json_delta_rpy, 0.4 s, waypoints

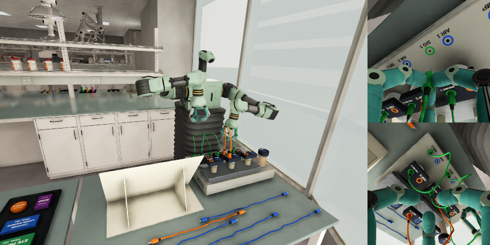R 369 -185 329, 0 7 -100, -37 93 7, 26, tips 0 -21 133, 18 10 132, -18 10 132. L 346 58 162, 4 -19 -98, 9 98 -19, 8, tips 0 12 131, 11 -6 131, -10 -6 131. Base. Camera 1248 -634 658, -87 36 -33, 37 93 4

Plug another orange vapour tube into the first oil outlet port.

{"right": {"position": {"x": 5.3, "y": -79.1, "z": -29.6}, "rotation": {"roll": -1.6, "pitch": -0.9, "yaw": 20.4}, "thumb": {"thumb_x": 0.0, "thumb_y": -0.7, "thumb_z": -0.5}, "index": {"index_x": 0.5, "index_y": 0.7, "index_z": 0.1}, "middle": {"middle_x": -0.2, "middle_y": -0.1, "middle_z": -0.2}}, "left": {"position": {"x": -0.2, "y": -12.5, "z": -48.1}, "rotation": {"roll": 2.8, "pitch": -1.0, "yaw": 0.0}, "grip": 0.00, "thumb": {"thumb_x": 0.0, "thumb_y": -9.6, "thumb_z": -7.7}, "index": {"index_x": -13.9, "index_y": 5.3, "index_z": -9.2}, "middle": {"middle_x": 14.0, "middle_y": 6.4, "middle_z": -9.3}}}
